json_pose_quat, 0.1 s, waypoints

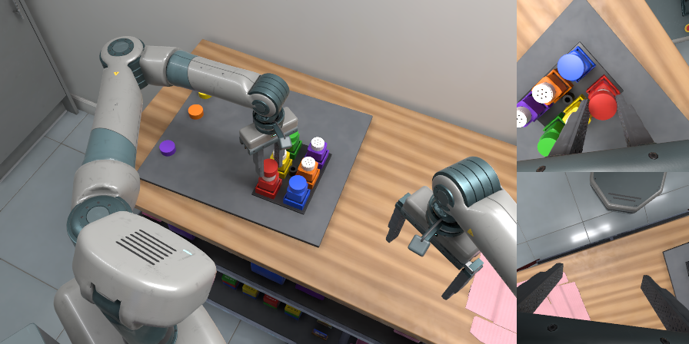R 510 -115 1098, 0 0 -100, 0 100 0, 128. L 490 318 924, 0 0 -100, -100 8 0, 43. Base. Camera 68 -253 1958, 31 46 -83, 81 -59 -2
{"right": {"position": [0.510, -0.115, 1.098], "rotation": [0.001, 0.000, -1.000, 0.001], "gripper": 0.128}, "left": {"position": [0.490, 0.318, 0.924], "rotation": [0.001, 0.678, -0.735, 0.000], "gripper": 0.043}, "base": [0.000, 0.000, 0.000]}

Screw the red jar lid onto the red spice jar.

{"right": {"rotation": [0.000, 0.000, -1.000, 0.000]}, "left": {"position": [0.490, 0.319, 0.906], "rotation": [0.001, 0.677, -0.736, 0.001], "gripper": 0.038}, "base": [0.000, 0.000, -0.001]}
